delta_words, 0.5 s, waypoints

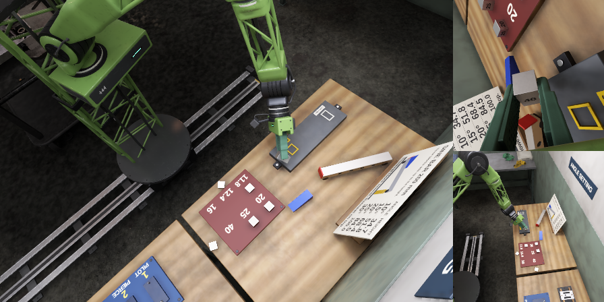R 65 860 379, 4 64 -77, -24 75 62, 23. Base. Camera 931, -13 89 43, 99 14 0

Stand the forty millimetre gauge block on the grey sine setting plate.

R right 8 up 4 away 9 tipnear 2 ccw 17 tipleft 13 close 12 B500500500
